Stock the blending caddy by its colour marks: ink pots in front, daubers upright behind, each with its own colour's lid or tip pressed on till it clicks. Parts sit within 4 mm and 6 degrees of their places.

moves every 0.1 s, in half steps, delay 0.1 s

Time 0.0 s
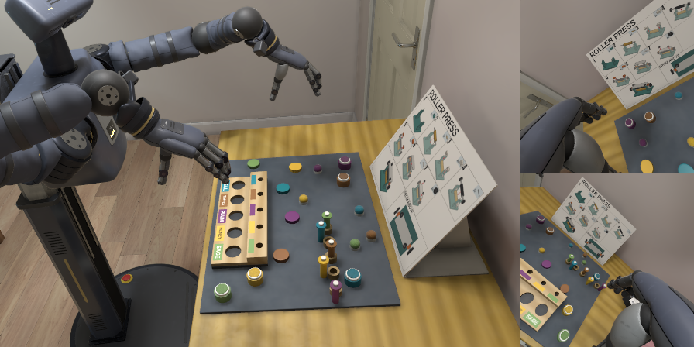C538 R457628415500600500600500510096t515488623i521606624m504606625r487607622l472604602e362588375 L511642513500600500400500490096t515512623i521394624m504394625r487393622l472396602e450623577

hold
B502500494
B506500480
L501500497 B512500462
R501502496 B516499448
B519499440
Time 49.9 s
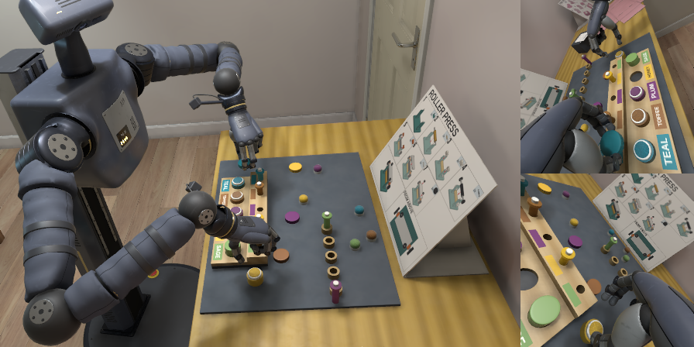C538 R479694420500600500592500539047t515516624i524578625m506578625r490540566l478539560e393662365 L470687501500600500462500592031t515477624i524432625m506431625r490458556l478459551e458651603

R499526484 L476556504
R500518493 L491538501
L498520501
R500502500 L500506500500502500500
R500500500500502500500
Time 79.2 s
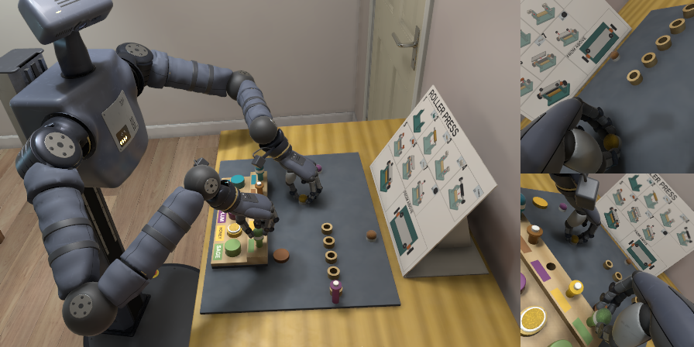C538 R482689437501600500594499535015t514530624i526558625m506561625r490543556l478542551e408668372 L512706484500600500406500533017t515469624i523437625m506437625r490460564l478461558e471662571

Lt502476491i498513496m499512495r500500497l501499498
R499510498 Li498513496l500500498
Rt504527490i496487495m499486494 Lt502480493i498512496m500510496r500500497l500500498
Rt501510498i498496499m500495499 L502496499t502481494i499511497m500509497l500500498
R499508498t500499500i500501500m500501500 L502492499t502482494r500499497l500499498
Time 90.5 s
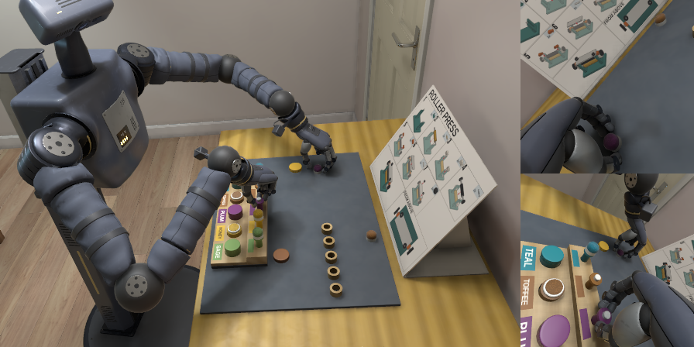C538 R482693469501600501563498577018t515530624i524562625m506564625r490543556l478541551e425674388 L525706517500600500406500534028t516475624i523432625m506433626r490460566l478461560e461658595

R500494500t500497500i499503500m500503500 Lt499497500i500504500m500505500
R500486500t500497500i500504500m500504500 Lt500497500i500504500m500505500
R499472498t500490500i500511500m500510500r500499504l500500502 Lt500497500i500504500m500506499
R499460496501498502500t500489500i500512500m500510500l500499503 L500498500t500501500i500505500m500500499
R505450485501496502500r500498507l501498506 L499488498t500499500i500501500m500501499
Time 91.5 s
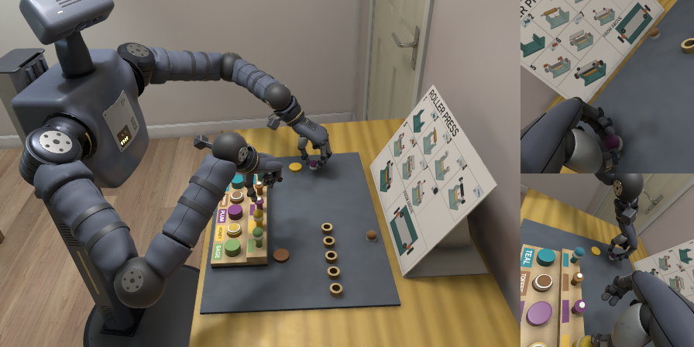C538 R486677457500600501554499584046t515516624i524578625m506577625r490541564l478540558e427665383 L520696511500600500407500537018t515471624i524437625m506439625r490460563l479461557e464655593

R524524431499480498500 L434458426500516500500r500500497l500500498
R525534436500482500500 L431464424500516500500t501484496i498508498m500509497r500500497l500500498
R522546442498484501500 L429470422500516500500t501483495m499509496r500500497l500500498
R519554452498486501500 L429476422500516500500t502482495i498508497l500499498
R515560461500488500500 L428482420501518502500r500499498l500499498
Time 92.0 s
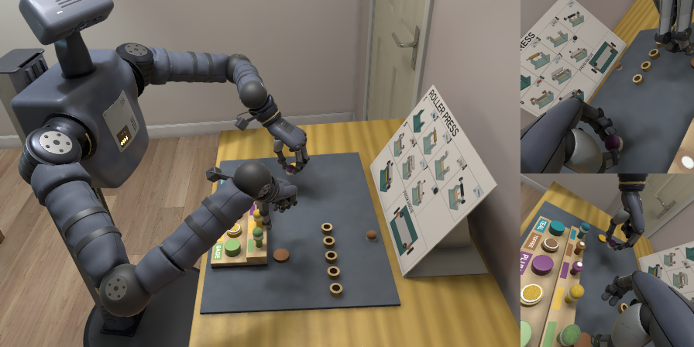C538 R493686440500600500538500592046t515516624i524578625m506577625r490541566l478540559e422666379 L501686490501600500414501551017t515471624i523438626m506440625r490460559l479460553e471654580

R510562472499492498500 L429486422501518502500m500509496e524498431
R506556484499496498500 L436494427498516501500e518500433
R501546494 L445502438498512501500r499499499l500499499e512506442
R500530500 L461512459500508500500
R500518500 L480514480500506500500
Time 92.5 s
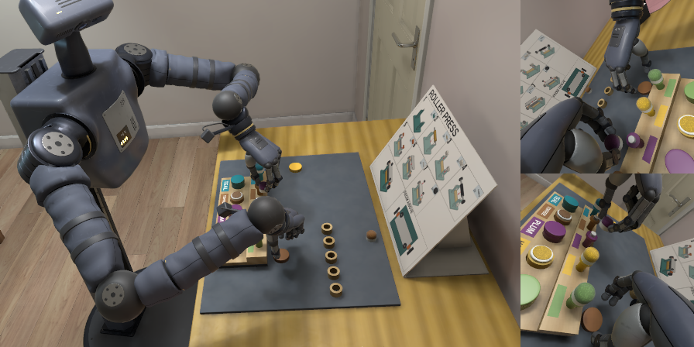C538 R495701434500600500533500594046t515516624i524578625m506577625r490541566l478540559e419670380 L484684471500600500422500562017t516471624i523438625m506440625r490459557l478459552e476655564

L493510493t500483495r500499499
L499504498
hold
hold
R498504501 L500500500t501479493i499510497m500511495r500499500
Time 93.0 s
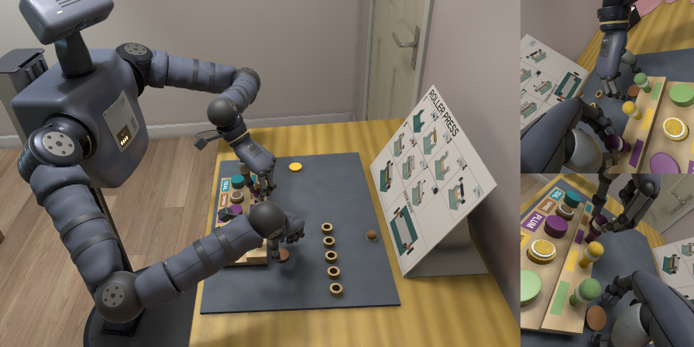C538 R495702434500600500534500594046t515516624i524578625m506577625r490541566l478540559e419670380 L482686469500600500423500564017t515471624i523438625m506440625r490458556l478458551e475656563

R497510502 L502504499t502473490i499513496m500514494
R498518501 L502508499t502472489m499514493
R500522500 L500512500t502471489i498514495m499515493r500499499
R500520500 L500512500t502472489
R500514500 L498516501t503471488m499516492
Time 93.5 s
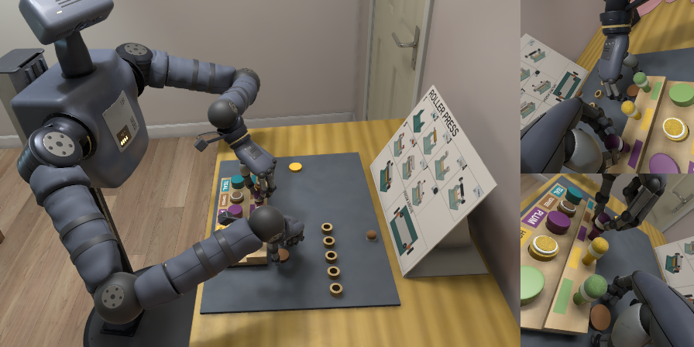C538 R495706434500600500534500594046t515516624i524578625m506577625r490541566l478540559e418672381 L483687469500600500423500564016t515470624i525438625m506440625r490457556l478458551e475657563

Lt503469488i497515495m499517492
hold
L501512502
Lt503469487
Rt500504500i500496500m500497500 Lt504467486i496515494m497518491
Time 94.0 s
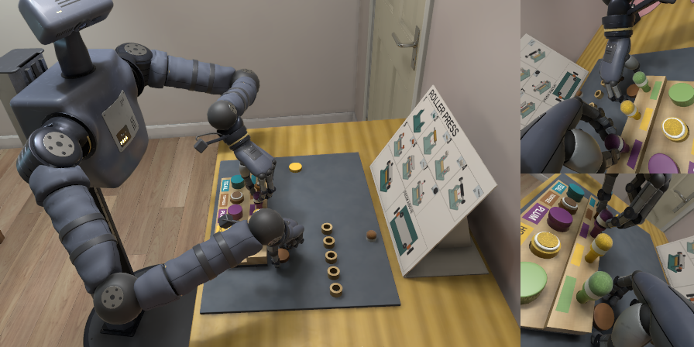C538 R495707434500600500534500594046t515516624i524578625m506577625r490541566l478540559e418672381 L483688469500600499423501564016t515470624i525439625m508440625r490457556l478458551e475657563

Rt500505500m500496500 L499516503t504466485i496516494
Ri500495500m500496500 L501522504m498519490
Rt500504500i500496500m500496500 L501526504t505466485
Rt500504500i500496500m500496500 L499530503i497517493
Ri500496500 L500528500t504464484m494517491
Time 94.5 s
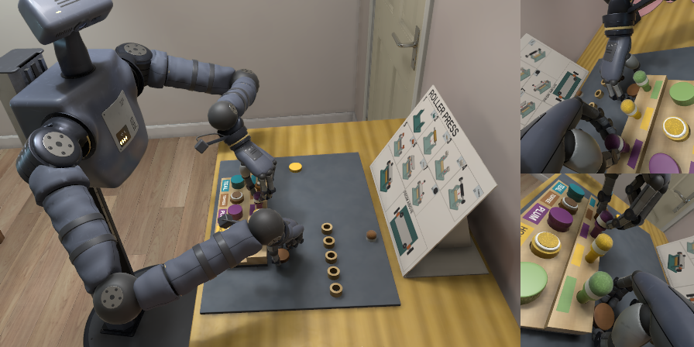C538 R494707435500600500534500594037t515520624i524572625m506572625r490541566l478540559e418672381 L483689469501600499423501564017t515471624i524439625m511440625r490457556l478458551e474658564

Rt500501500i500501500m500501500 L498528501
R503502501t501513497i499495499m500495498r500500499l500500499 L499518503
Rt503527492i498488497m500488496r500500497l500500498 L501506504
Rt504535488i498482495m499483494l501500497 L502504503
Rt503533488m499483494r500500497
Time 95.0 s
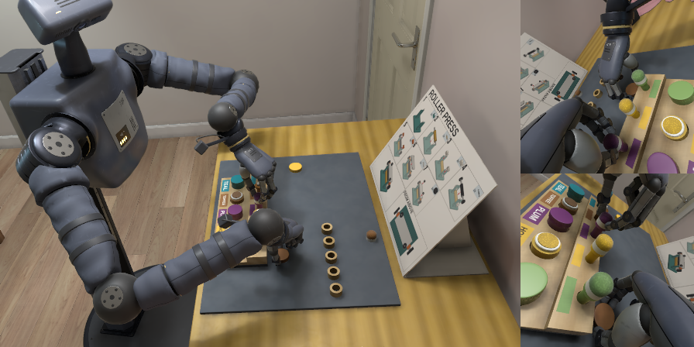C538 R495707435500600500534500594031t515524624i524570625m506571625r490541564l478540558e418672381 L483689469500600500423500564015t514469623i523438625m503441624r490457556l478458551e475658564

Rt503533488i498482495m499481494r500500497l501501498
Rt503532489i498483495m500483494l500501498
Rt502528491i498485496m500484495r500500497l500500498 L501506502
Rt501523493i498489497m501489496l500500498
Rt502525493i498488497m500487496r500501497l500501498 Lt502482494i499509497m501508497
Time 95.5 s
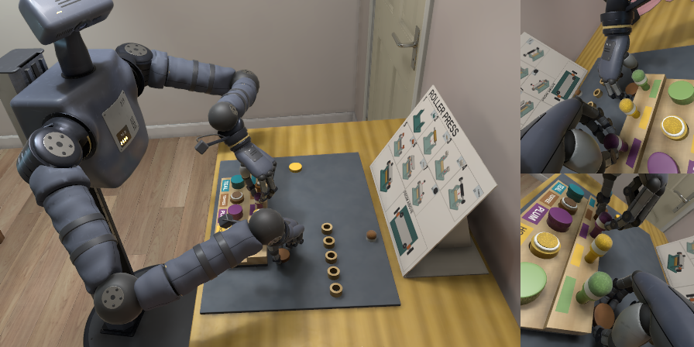C538 R495707435500600500534500594031t515524624i524569625m506570625r490541560l479540554e418672381 L483689469500600500423500564015t514469624i523438625m503441624r490457556l478458551e475658564

Rt502526492i498487497l500501498 L501504502t500500501i500501500m500501500
Rm500486495r500501498l500501498 Lt500501500i500499500m500499500
L501502502t500502500i500497500m500497500
R500496500r499501499 Lt500502499i500496500m499496500
R500486500 L500500500t501507500i500492500m500491500r500501502l500501501
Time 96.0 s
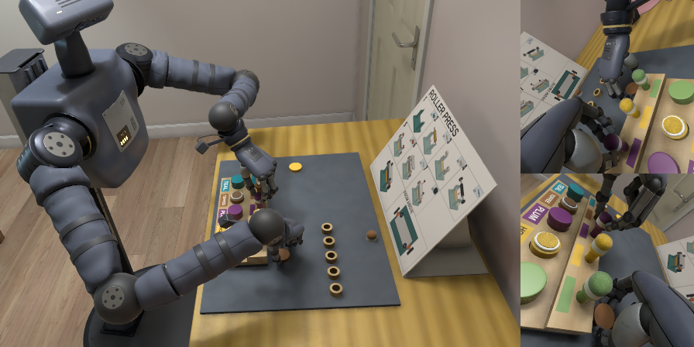C538 R495707435500600500534500594031t515524624i524569625m506570625r490542557l478542551e418672381 L483689469500600500423500564021t513473624i524435625m503438625r490457556l478458551e475658564

R500464500 L500492500t501512500i500487500m501485500r500504504l501503503
R500440500 L499482503i500490500m503487500r500501505l501502505
R498422504 L507472517500506500500m503492501r500501503
R494412509 L520466542500514500500r500499504l500500502
R484416530498504501500 L534472566500520500500l500500502e488472580
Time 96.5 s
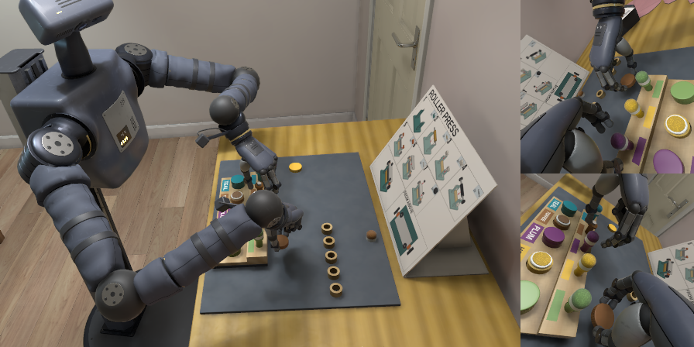C538 R494690435500600500534500594031t515524624i524569625m506570625r490542556l478542551e422666379 L485684473500600500426500567046t514484624i524423625m506423625r490459561l479461556e475655568

R467436560500508500500 L542486585500526500500r500499503e474474603
R456460579500510500500 L544502593500530500500m500499500r500500502l500500502
R451476585500512500500 L547512593498532501500
R450486588501514502500 L546520592498530501500r500501501l500500502
R450498588501514502500 L546526592500530500500r500501501
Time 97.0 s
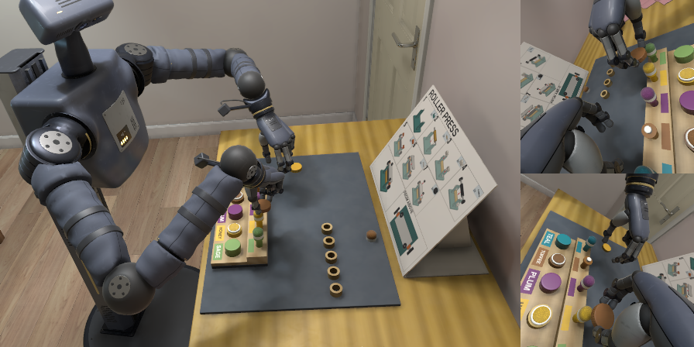C538 R483679455500600500543500590031t515524624i524569625m506570625r490542556l478542551e426666382 L497685498500600500447500585047t514485624i524423625m506422626r490459565l478461558e464650595

R450504588500514500500 L545534590500530500500
R450512588500512500500 L543542587499530498500r500501501
R451522585501512502500 L538550576501526497500
R453534581503512501500 L531554561502520499500
R462546566502510499500 L522550541500514500500
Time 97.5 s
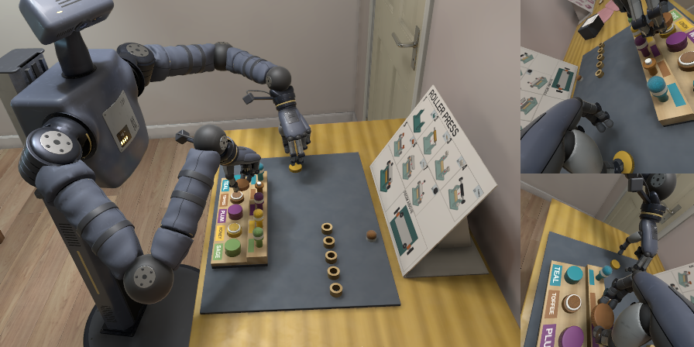C538 R469684479500600500554500584031t515524624i524569625m506570625r490542556l478542551e431673392 L508697519500600500469500595047t514485624i524423625m506422626r490460566l478461559e455651606

R476560540500506500500 L512538521500508500500
R488558518500504500500 L503522508
R496542505
R500522500500500500500
R502508499
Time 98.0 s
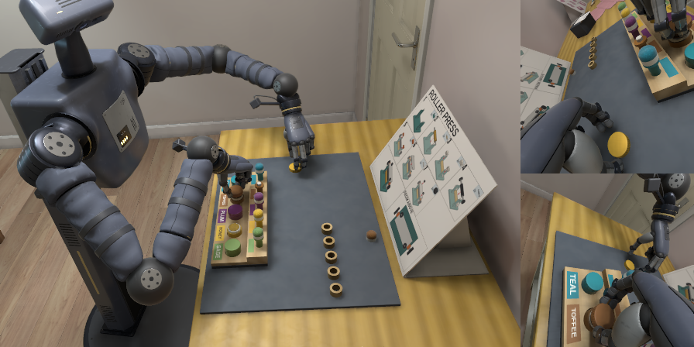C538 R466696485500600500557500582031t515524624i524569625m506570625r490542556l478542551e428679396 L509702522500600500473500596047t514485624i524423625m506422626r490460566l478461559e454653606

R500502500 L500500500
hold
Rt501526492r500501499
hold
hold
R502500499499500503500 L499504498
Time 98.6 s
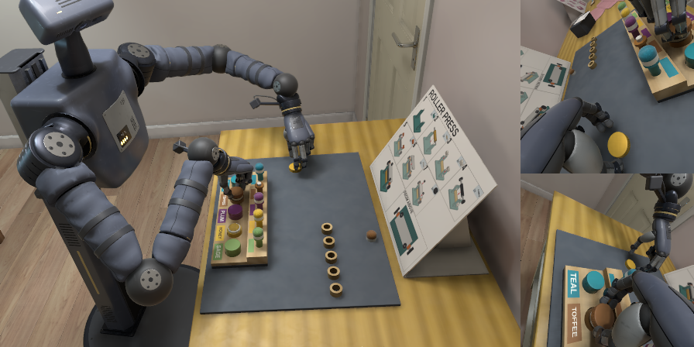C538 R466696485500600500556500583031t514524624i524569625m506570625r490543556l478542551e428679396 L509702522500600500473500596047t514485624i524423625m506422626r490460566l478461559e454653606

R503502501 L498510497
R503506501499500503500 L498518497
R500510500 L498522501
R500512500 L498520501
R500512500 L500514500e502498499
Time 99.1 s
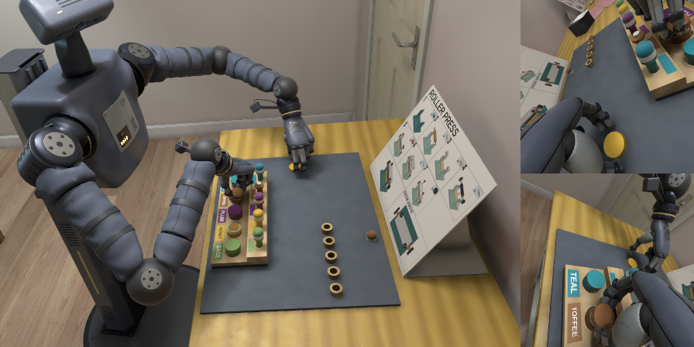C538 R466698485498600500556501583031t514524624i524569625m506570625r490543556l478542551e427680396 L509706522500600500473500596047t514485624i524423625m506422626r490460566l478461559e453655606

hold
hold
hold
hold
R500508500t503531489i498485495m499484494 Lt501496501i500504500m500504500
R500514500t503534488i498484495m499483494 Lt501495501i500505500m500505500
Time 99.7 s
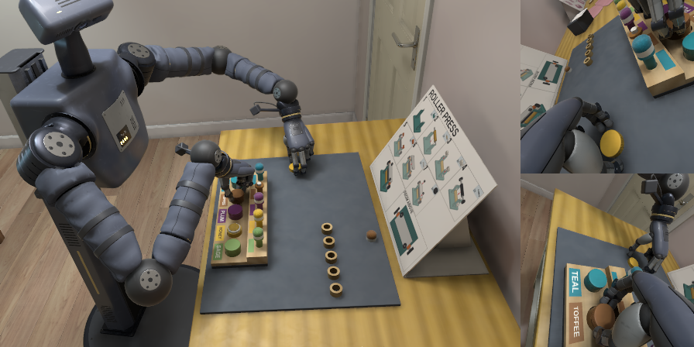C538 R466699485498600500556501583031t514523624i524569625m506570625r490543556l478542551e427680396 L509707522500600500473500596047t514485624i524423625m506422625r490460566l478461559e454654606

R502518499t503534487i498484495 Li500505500
R501522497t504535487 Lt500495500i500505500m500505500
R501524497 Lt500495500m500504500
R501526497 Lt500492498i500503499m500504499l501500500
R501528497 Lt502478494i499509498m500509497r500500498l501500498
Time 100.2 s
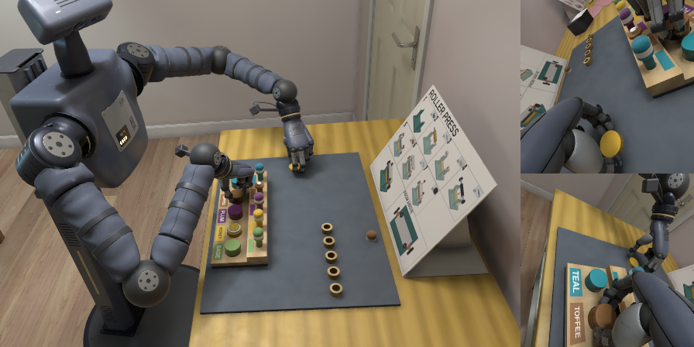C538 R466700485499600501556500583030t514523624i524567624m505569624r490543556l478542551e426681396 L509707522500600500473500596035t515480625i524430625m506429626r490460566l478461559e454654606

Lt503466488i498515496m500515494r500500497
R502512496 Lt503466488i498517495m500517493l501500497
R502502496 Lt502474492i498514497m500515495r500500497
Lt501480494i498511497m500512496r500500497l501500497
R502504496 Lt501481495i498509498m499510497r500500497
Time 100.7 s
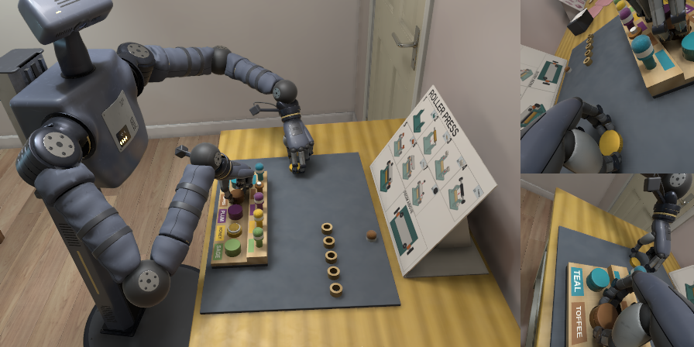C538 R466700485498600500556501583029t515524624i524567624m505570624r490543556l478542551e426681396 L509707522500600500473500596031t515476624i524431625m506429625r490460562l479461556e454654606

Lt501485497i499507499m500508498r500500497l500500498
Lt501489498i500505499m500506499r500500497l500500498
Lt500491498i500504499m500505499l500500498
Lt500492498i499503499r499499498l500499498
Lt500494499
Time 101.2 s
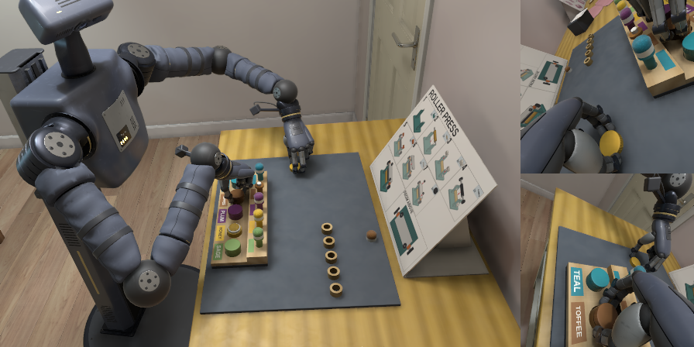C538 R466700485498600500556501583029t515524624i524567624m505570624r490543556l478542551e426681396 L509707522500600500473500596033t515478624i524431625m506429626r490460557l479460552e454654606

L502504499t500491498r499498499
Lt501487498i499506499m500507498l500499500
Lt501482496i499507498m500509497l500499499
Lt501479495i499509498m500510496r500498499
Lt501478494i499510498m500511496l500499499
R503504498t501518495i499492498m500491497 Li499509498
R503502498t499500500i500499500m500499500 Lt501479495i499508498m500510497
Rt500499500i500502500m500501500 Lt501481495i499507498m500509497
Rt500498500i500503500m500503500 Lt501482495
R501500497t500498500i500504500m500504500 Lt501483496i499506498m500508497
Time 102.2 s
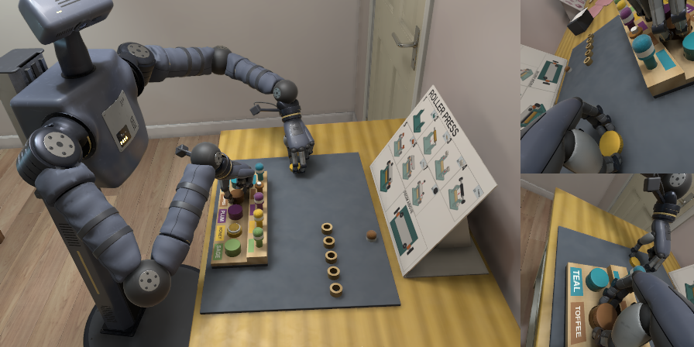C538 R466700485498600500556501583034t516521624i525569625m505571625r490543556l478542551e426681396 L509707522500600500473500596031t515477624i524432625m506430625r490457556l478458551e454654606

R502498499t500495500i500505500m500505500r500499502l500499501 Li499506499
R503492501t499496500i499504500m501503500r500497503l501497503 Li499507499
R501484502501500497500t499498500m501501501r500498506l501498505 Lt501480495i499508498m500509497
R501476502i499501501r500499504
R502476503t500501500l500500502 Lt500481495i499507498
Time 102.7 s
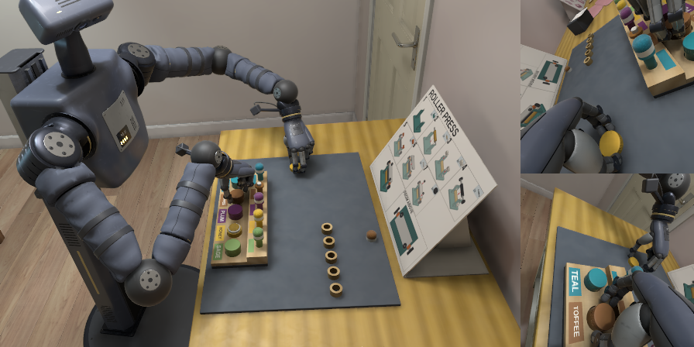C538 R466698485499600500556501583043t515517624i524575625m506576625r490540560l479539555e428680396 L509707522500600500473500596031t515477624i524432625m506430625r490457556l478458551e454654606

R503482505502500499500r500500502l500500502 Lt500482496
Rr500500502
Rr500500502
Rr500500502l501500502
Rr500500502
Rt500508500i500491500m500491500r500500502
Rt500512500i500487500m500487500l500500501
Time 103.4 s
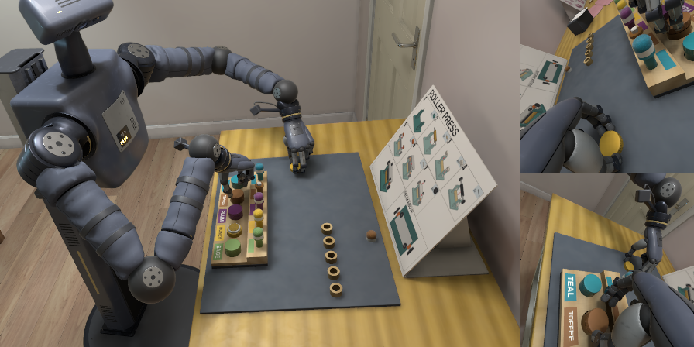C538 R467695486500600501556500583042t515518624i523575626m506575626r490540565l479539559e429679397 L509707522500600500473500596032t515477624i524432625m506430625r490457556l478458551e454654606

Rt500511500i500486499m500487499
Rt500511500i500493499m500494499
Rt500503500i500495500m500495500
Rt500503500
Rt500504498i500498499m500498499
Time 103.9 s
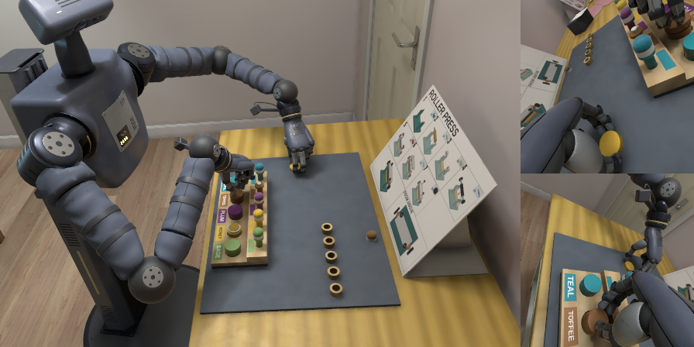C538 R467695486500600500556500583013t515532624i524560625m506561625r490540566l479539560e429679397 L509707522500600500473500596032t515477624i524432625m506430625r490457556l478458551e454654606

Rt502521492i498490496m500491495r500500498l500501498
Rt500505499i500497499m500497499r500499500l501500500
Rt502514495i499492498m500492497r500500498l501500498
Rt502514494i499491497m500493497r500500497l501500497
Rt499492503i501504501m500504502r500500501l500500501
